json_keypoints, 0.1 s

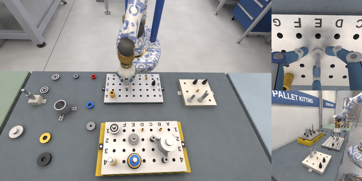R 378 -57 907, -1 -1 -100, 49 87 -1, 43, tips 0 -28 147, 25 14 146, -28 16 147. Base. Camera 820 -50 1525, -53 6 -85, 3 100 5
{"arm": {"points": [379.3, -55.6, 1027.2, 362.6, -84.0, 907.6, 393.3, -29.1, 906.8], "thumb": [0.0, -28.2, 146.6], "index": [24.7, 14.0, 146.5], "middle": [-27.6, 15.7, 147.1]}, "base": [0.0, 0.0, 0.000]}

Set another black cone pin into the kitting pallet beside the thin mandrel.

{"arm": {"points": [379.5, -54.0, 1054.3, 363.0, -81.5, 934.7, 392.8, -28.3, 933.9], "index": [24.5, 14.2, 146.4], "middle": [-25.2, 14.2, 146.8]}}
